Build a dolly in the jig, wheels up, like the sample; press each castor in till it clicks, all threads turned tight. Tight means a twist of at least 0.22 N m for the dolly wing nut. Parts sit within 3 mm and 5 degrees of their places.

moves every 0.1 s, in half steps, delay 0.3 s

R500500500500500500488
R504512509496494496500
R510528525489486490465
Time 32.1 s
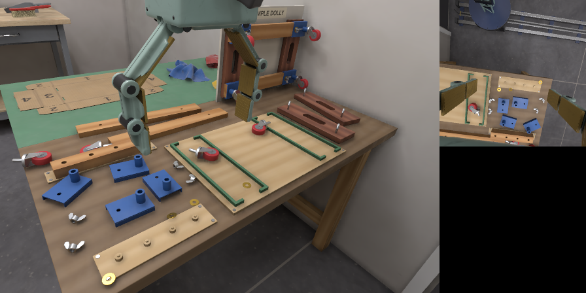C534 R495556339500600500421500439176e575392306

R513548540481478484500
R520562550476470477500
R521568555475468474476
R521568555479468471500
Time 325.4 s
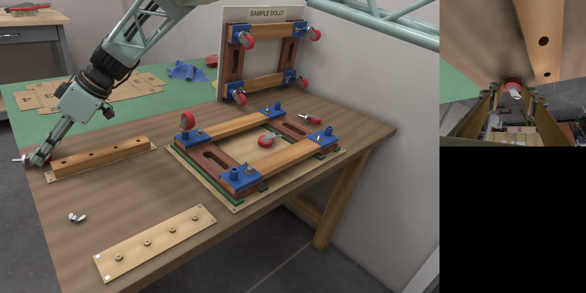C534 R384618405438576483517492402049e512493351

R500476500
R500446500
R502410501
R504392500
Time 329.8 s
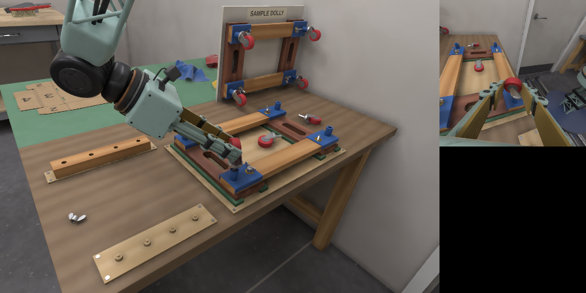C534 R510590382579557521526500403048e508452323

R500510500
R500510500
R500508500
R500500500500500500500
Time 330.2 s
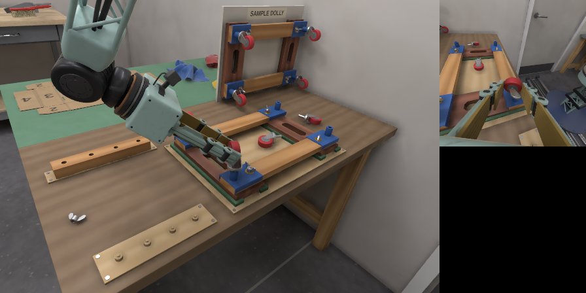C534 R509592382579557521526500403048e507454323

hold
hold
hold
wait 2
R500504500
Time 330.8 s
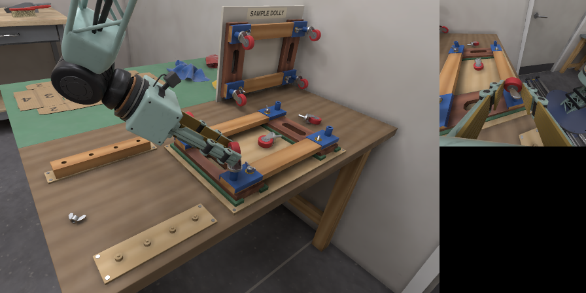C534 R509592382579557521526500403048e507454323

R500508500
R500512500
R500516500
R500520500
R500522500
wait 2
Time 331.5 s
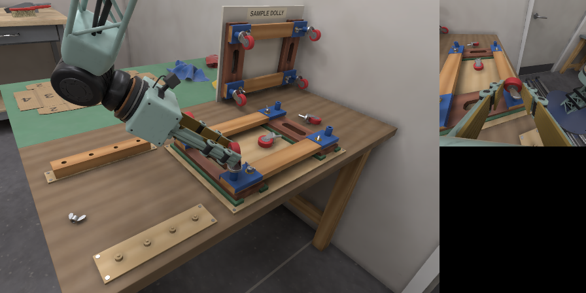C534 R510593382580556521526500403048e506456323

hold
R499510502
R499500502
R499498502
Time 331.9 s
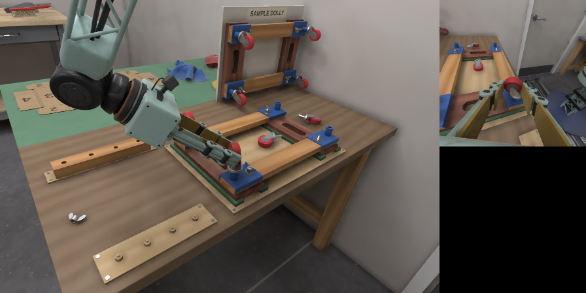C534 R510593382581555522526500403048e506457323

R497496501
hold
hold
R497498501
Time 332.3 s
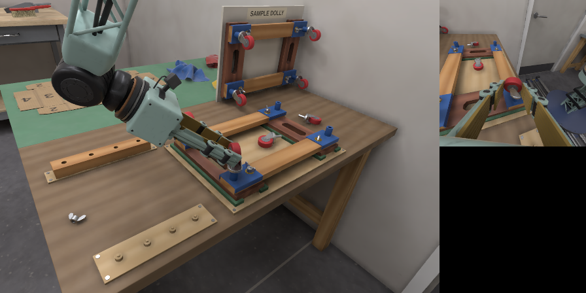C534 R510593382579557521526501403048e507454323

R497500501498500499522
R497502501
hold
hold
hold
